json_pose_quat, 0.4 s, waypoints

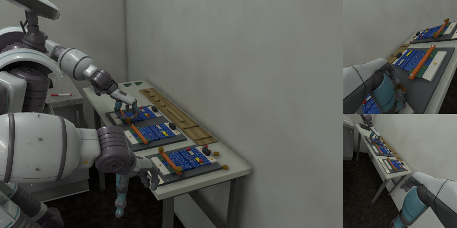R 296 -532 195, 0 0 -100, 83 56 1, 119, tips 21 -14 152, 30 130 154, 6 130 155. L 546 274 30, 9 -5 -99, -89 44 -11, 8, tips 25 -38 133, 27 -76 135, 9 -56 78. Base. Camera 41 -1286 824, 39 82 -42, 91 -42 2
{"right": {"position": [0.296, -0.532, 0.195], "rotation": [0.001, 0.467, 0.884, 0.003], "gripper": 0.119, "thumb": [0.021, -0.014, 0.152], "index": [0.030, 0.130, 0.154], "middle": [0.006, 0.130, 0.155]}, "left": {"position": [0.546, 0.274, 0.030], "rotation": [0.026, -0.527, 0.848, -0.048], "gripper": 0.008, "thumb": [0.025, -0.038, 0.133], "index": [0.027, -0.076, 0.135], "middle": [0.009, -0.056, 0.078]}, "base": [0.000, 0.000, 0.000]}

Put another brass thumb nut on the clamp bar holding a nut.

{"right": {"position": [0.297, -0.532, 0.195]}, "left": {"position": [0.547, 0.273, 0.030], "rotation": [0.017, -0.391, 0.919, -0.050], "gripper": 0.000, "thumb": [0.025, -0.045, 0.131], "index": [0.028, -0.068, 0.130], "middle": [0.009, -0.056, 0.079]}}
